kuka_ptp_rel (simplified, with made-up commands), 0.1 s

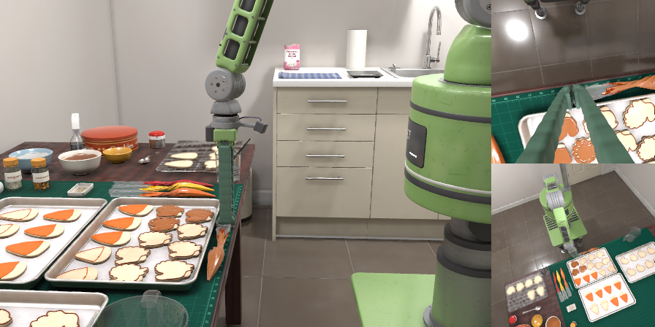R joints 6 63 97 14 22 -19, 626 -33 29, 0 9 -100, 0 100 9, 0. Torso joints 102. Camera 487 1159 517, 7 -96 -28, -100 -7 -1

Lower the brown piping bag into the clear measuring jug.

GRIP(0.4)
